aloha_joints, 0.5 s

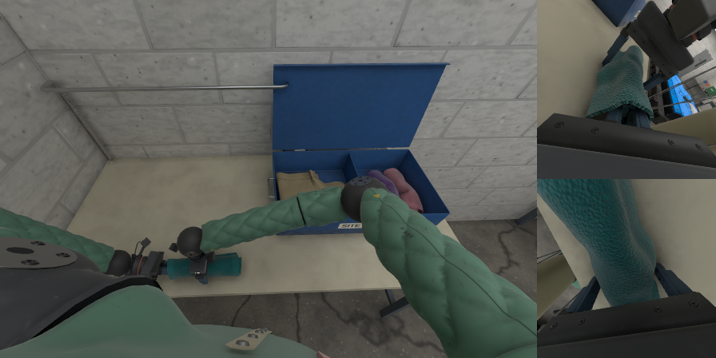R joints 63 -14 -119 93 -119 72 5, 339 353 15, 0 0 -100, 92 38 0, 93. L joints 28 83 -104 108 25 43 -147, 297 424 35, 35 -88 -32, -74 -48 48, 14. Torso joints 925. Base. Head 20 49. Camera 133 38 860, 61 22 -76, 34 -94 0
[0.493, 1.457, -1.819, 1.892, 0.439, 0.751, -2.563, 0.13, 1.092, -0.236, -2.071, 1.615, -2.085, 1.252, 0.092, 0.85, 0.925, 0.000, 0.000, 0.000, 0.351, 0.851]

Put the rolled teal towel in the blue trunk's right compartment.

[0.492, 1.457, -1.818, 1.893, 0.441, 0.750, -2.569, 0.08, 1.090, -0.236, -2.072, 1.621, -2.085, 1.255, 0.097, 0.79, 0.925, 0.000, 0.000, 0.000, 0.350, 0.851]
